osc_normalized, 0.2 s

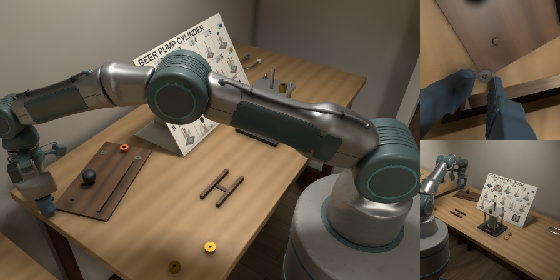R 619 433 20, -16 6 -99, -93 33 17, 21. Base. Camera -65 611 695, 52 -58 -62, -75 -66 0

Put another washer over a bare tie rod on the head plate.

[-0.003, -0.013, -0.032, 0.000, 0.000, 0.000, 0.53, 0.000, 0.000, 0.000]
